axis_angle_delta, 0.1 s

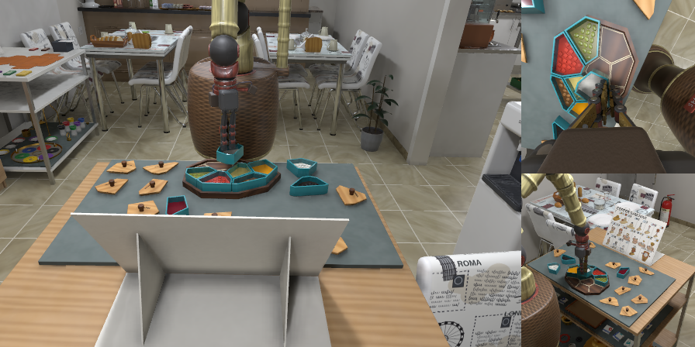R 450 37 116, 0 1 -100, -91 -42 0, 3. Base. Camera 1496 195 599, -87 -4 -48, -7 100 3

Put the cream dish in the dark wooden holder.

position: 0.2 -1.7 -0.2; rotation: -0.09 0.04 -0.99 5.5; gripper: 0.0
base: 0.0 0.0 0.0
